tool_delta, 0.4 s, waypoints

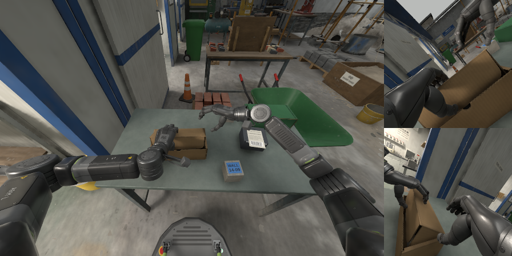R 69 417 419, -55 83 7, -68 -50 53, 64, tips 15 7 124, 21 86 125, 4 86 125, -12 87 122, -28 89 109. L -83 471 366, 7 86 50, -12 50 -86, 60, tips 15 -9 124, 21 -85 125, 4 -84 125, -13 -83 122, -27 -85 109. Base. Head 0 45. Camera 600, 0 73 68, 100 0 0

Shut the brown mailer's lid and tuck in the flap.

R499496497500498502494t500505500i500496500m500495500r500495500l500495500 L500502500496500500484t500497500i501506500m500501500r500496500l500497500 B500500500
